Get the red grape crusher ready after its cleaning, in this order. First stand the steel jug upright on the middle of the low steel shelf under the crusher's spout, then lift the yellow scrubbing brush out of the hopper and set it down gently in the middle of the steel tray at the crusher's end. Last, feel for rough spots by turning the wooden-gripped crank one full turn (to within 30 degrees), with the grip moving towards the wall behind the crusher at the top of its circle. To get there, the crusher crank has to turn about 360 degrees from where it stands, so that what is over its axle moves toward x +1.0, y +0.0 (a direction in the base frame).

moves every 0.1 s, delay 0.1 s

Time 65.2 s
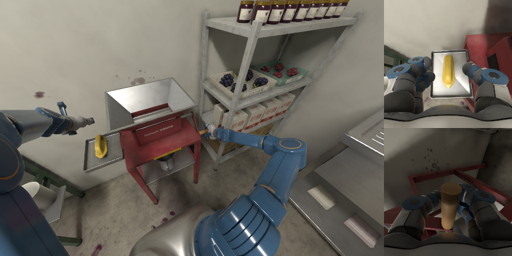C546 R523673414451554568525584451014t500482615i515518617m485519618e592607323 L367606360467569564589501546048t500536616i515465617m485465617e427536269

R510455479493498498500t500500501i500499500
R506452486494498498500m500495498
R503450492495499498500
R500449499496500498500m500495498
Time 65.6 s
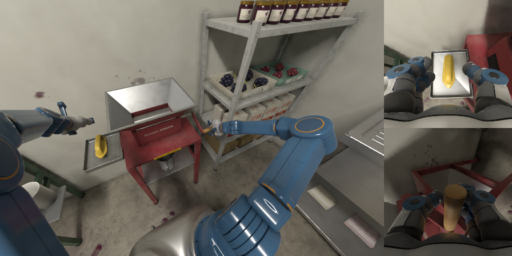C546 R528653404452564560530577443014t500482616i515517618m485519618e591576319 L367606360467569564589501546048t500536616i515465617m485465617e427536269

R497448506
R494447513499500499500m500496498
R492449518500501499500
R489452523502502499500
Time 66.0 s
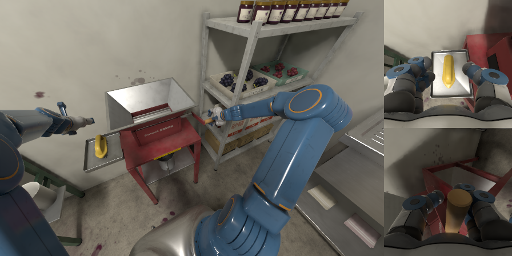C546 R527632406453567558531574440012t500482616i515517617m485516617e573550317 L367606360467569564589501546048t500536616i515465617m485465617e427536269

R486458528503502500500
R484463533504502500500
R482469536505503500500
R481476539506503500500m499499500
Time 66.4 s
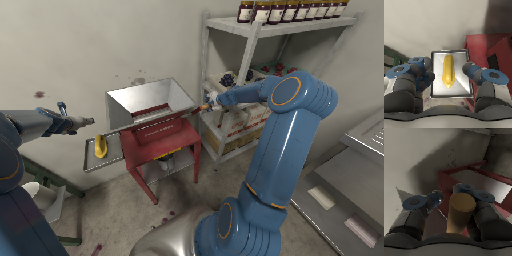C546 R521614419456564563530577443011t500482616i515517617m485515616e559543318 L367606360467569564589501546048t500536616i515465617m485465617e427536269

R480482540507503501500m499500500
R481489538507503501500
R484495533506503501500m500501501
R487498525505502501500
